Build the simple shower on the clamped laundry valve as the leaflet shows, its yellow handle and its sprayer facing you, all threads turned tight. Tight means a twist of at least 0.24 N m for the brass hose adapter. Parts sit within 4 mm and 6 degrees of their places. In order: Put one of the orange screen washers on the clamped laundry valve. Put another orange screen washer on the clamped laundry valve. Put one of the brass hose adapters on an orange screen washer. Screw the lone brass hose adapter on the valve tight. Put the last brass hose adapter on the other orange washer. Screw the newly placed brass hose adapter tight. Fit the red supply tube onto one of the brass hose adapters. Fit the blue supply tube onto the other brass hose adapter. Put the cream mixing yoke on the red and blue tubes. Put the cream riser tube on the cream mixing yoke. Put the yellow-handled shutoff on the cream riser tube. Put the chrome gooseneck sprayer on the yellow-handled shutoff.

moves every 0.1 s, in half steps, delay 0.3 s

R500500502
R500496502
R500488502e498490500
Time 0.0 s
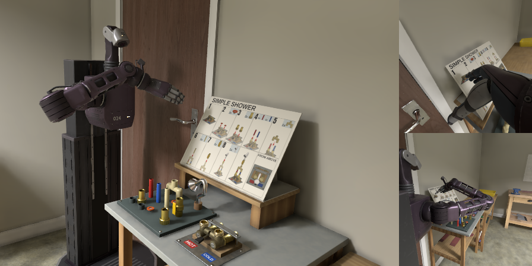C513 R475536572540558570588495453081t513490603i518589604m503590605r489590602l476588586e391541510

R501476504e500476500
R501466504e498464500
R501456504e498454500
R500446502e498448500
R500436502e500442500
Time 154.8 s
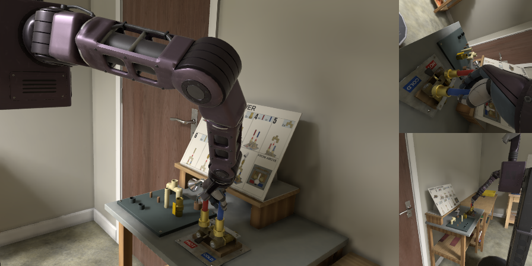C513 R518592454541587526445501583010t512527604i519550605m506551605r492534550l482534545e502502384

hold
R500506502506494503500
R502510500511490506500
R502514498513490506500
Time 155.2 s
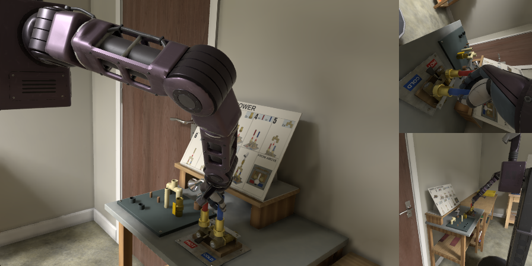C513 R518593453544585528445501583010t512527604i519550605m506551605r492534550l482534545e500505380

R502516498512492504500t502508498i500498500m499497500r500501499l500501499
R502520500508496503500
R504522503
R502524502
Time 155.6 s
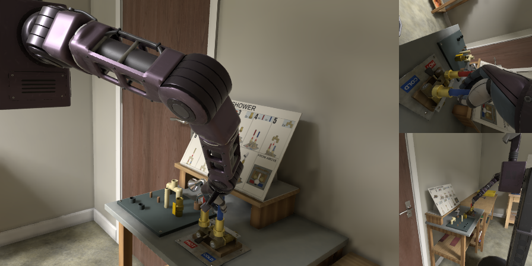C513 R518593453540584536440494580010t512526604i519549605m506550605r492535549l482534545e499508379

R502526502
R502526502t501508498i500497499m500497498
R504526503
R502526502
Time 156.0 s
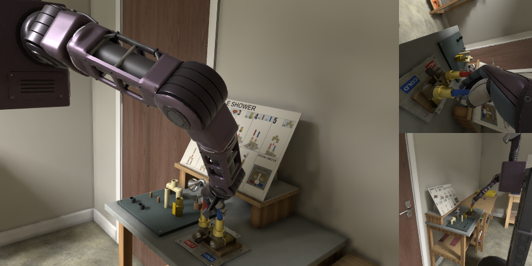C513 R518595454539583539439491579011t512526604i520549605m505549606r492536549l482535544e498511379

R502526500
R504524501
hold
hold
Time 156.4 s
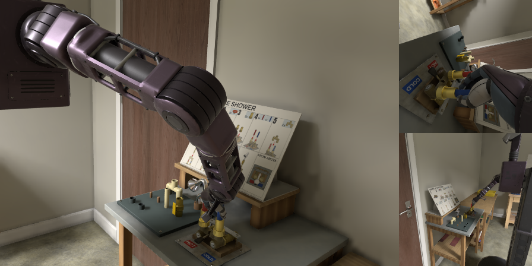C513 R518597454539583540439491579010t512525605i520548605m505549605r492536548l482535544e497513379

R502510500t501507499i499499500
R502500500t500502500i500499500m500499500r500500501
R504498503t500499500i500501500m500501500
R502494502t500496500i500503500m500503500
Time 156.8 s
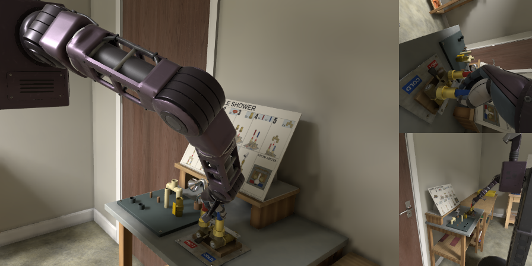C513 R518597454539583540439491579010t512525605i520548605m505549605r492537548l482535544e497514379

R500484500t500494500i500505500m500505500
R496474499t500493500i500511500m500509500r500499502l500499502
R492462497t501496499r500499503l500499503
R492456497t501499500i500505500r500498505l500500503
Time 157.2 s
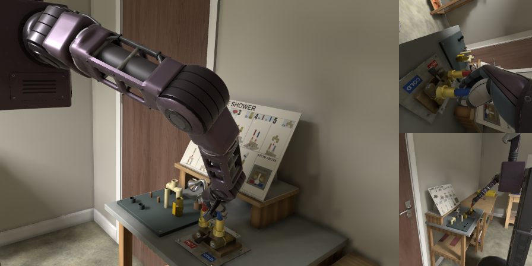C513 R518597454539584539440491579015t512523605i520551605m505551605r492536549l482535544e498513379

R493454495l500500502
R492458497r500499503
R494472499l501499502
Rl501499502
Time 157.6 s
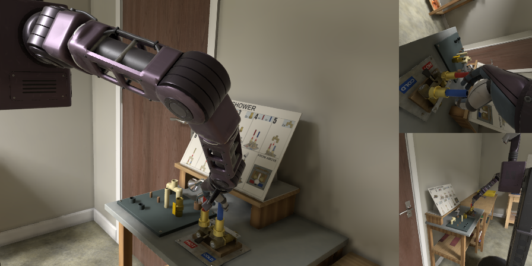C513 R518589453539584539440491579029t513518604i520560605m505559605r492535553l482534547e497508376

Rl500500501
Rm501500500l500500501
hold
R497490506t500496500i500504500m500504500
R494472515m500504500
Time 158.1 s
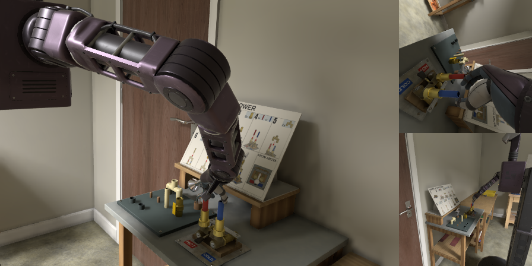C513 R517585452539584539440491579028t513519605i520560605m505560605r492534555l482533549e497503374

R482466540498500500500
R466480576
R454502604496498499500
R447518617494498501500
R447526619494498501500
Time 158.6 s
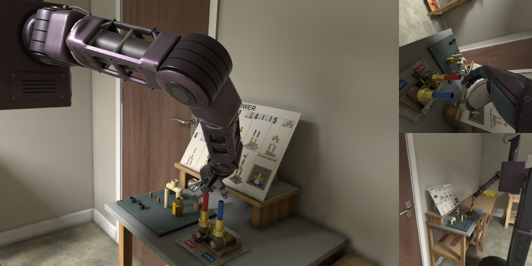C513 R516581455539584539440492579035t513516605i520563606m505563605r492534555l482533550e498501375

R447528619
R445528617496498499500
R443526619496498499500
R445528619494498499500e494514641
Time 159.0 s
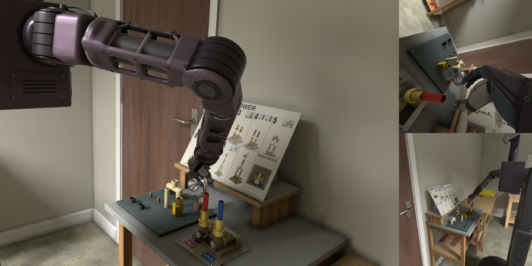C513 R507583477538585536439494579036t513515605i520564606m505564605r492534555l482533550e506502395

R445528619494500501500
R445526619
R443526619496498499500
R449528609496498499500
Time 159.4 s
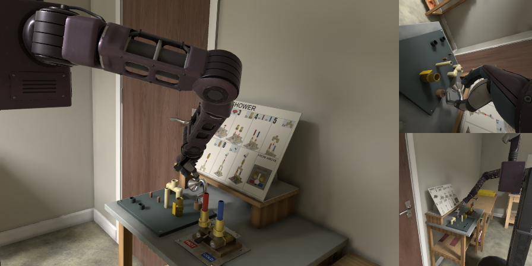C513 R497589500538586534438497578036t513515605i520564606m505564605r492534555l482533550e508506421

R454530600496498499500
R462532577
R474530549498500500500
R486522522
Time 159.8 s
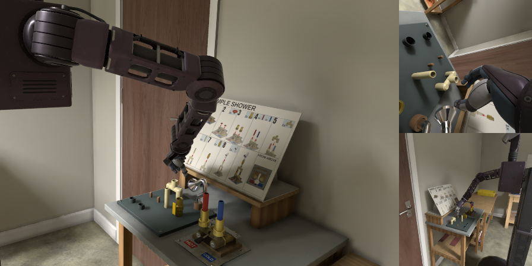C513 R488595523537588531437499578036t513515605i520564606m505564605r492534555l482533550e501509447

R495512507
hold
hold
hold
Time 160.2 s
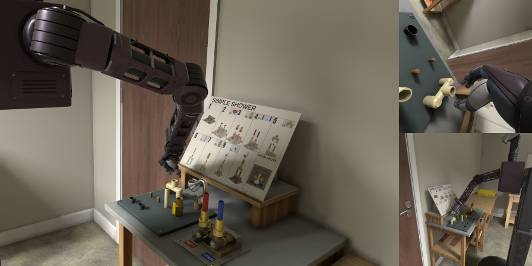C513 R483601535537588529437500578036t513515605i520564606m505564605r492534555l482533550e493514459

hold
hold
R498500498
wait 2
R498498500
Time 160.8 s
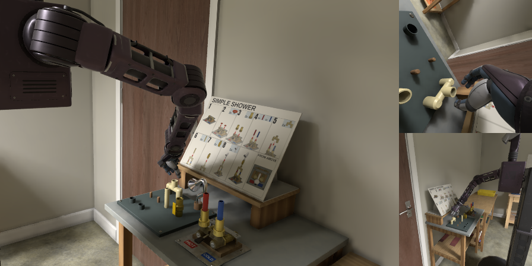C513 R483601535537588529437500578036t513515605i520564606m505564605r492534555l482533550e493515459

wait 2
R498512500
R498524500
R498530500
R498526500
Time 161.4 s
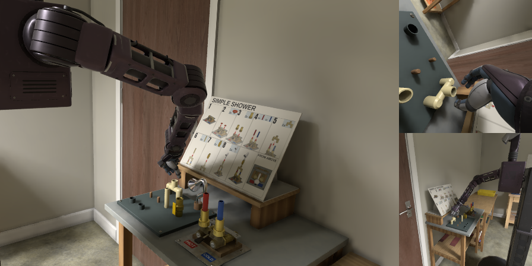C513 R483601535537588529437500578036t513515605i520564606m505564605r492534555l482533550e493515459

R498522500
R496518499
R498512500
R496508499
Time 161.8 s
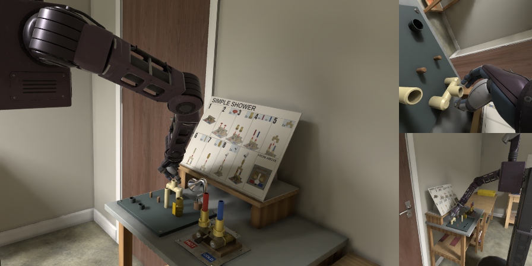C513 R483607534537588529437500578036t513515605i520564606m505564605r492534555l482533550e491520458

hold
hold
hold
Rt500514500i500487500m500488500
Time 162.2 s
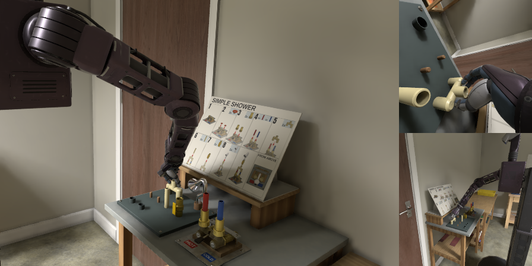C513 R483610534537588529437500578036t513515605i520564606m505564605r492534555l482533550e489523458

hold
Rt500510500i500490500m500488500
Rt500503499i499497499m500499500
Rt501509497i499495498m500498498
Rt502516495i498493498m499496497r500500498l500500498
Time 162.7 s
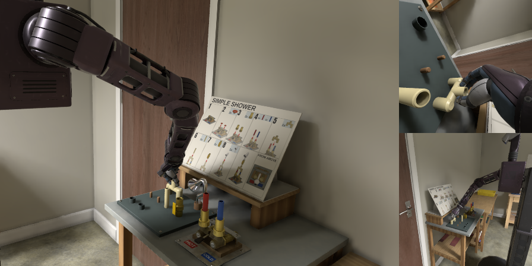C513 R483609534537588530437500578019t512523606i521555606m505555606r492534555l482533550e489523458

Rt502519494i498491497m499493497l501500498
R498500500t502517494r500500498
R498492500t501516495i499490497r500500498l501500498
R498480500t501511497i499492498m500495498r500500498
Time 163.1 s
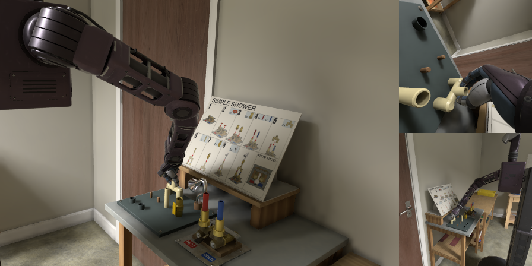C513 R483610534537588529437500578018t513525605i520555606m505555605r492534554l482533549e489523458

R500456502r500500498l500500498
R498432500r500500498l500500498
R504408486499498504500r500500498
R513394466498498510500
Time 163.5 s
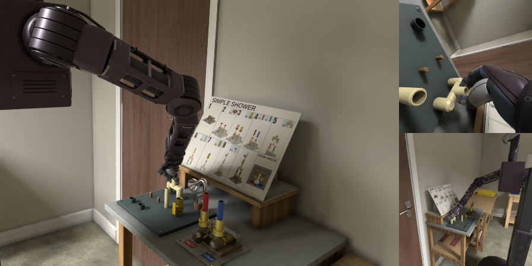C513 R483607534537588530437500578017t513525605i520554606m505555605r492534552l483533547e490522458

R526402439498496514500t501513496m500494498r500500498l500501498
R538420413498496516500t501515496i499491498m500493498
R545444394498496516500t501516495i498490497m500493497r499501498
R550456384498496514500l500501499
